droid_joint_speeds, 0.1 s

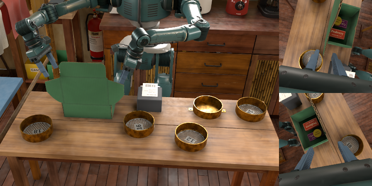R joints 79 46 -62 60 -83 94 -70, 582 -317 252, 6 42 -91, 99 -10 2, 69. L joints 86 17 -80 71 -87 78 -31, 560 2 235, 6 -37 -93, -99 -13 -1, 36. Torso joints 478. Base. Camera 1724 286 1010, -80 -14 -58, -18 98 1

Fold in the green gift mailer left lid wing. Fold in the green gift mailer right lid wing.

[0.27, -0.71, -0.24, -1.44, -0.22, 0.31, -1.32, 0.37, 0.00, -0.01, 0.00, -0.01, 0.00, 0.00, 0.00, 0.67, 0.000, 0.000, 0.000, 0.00]
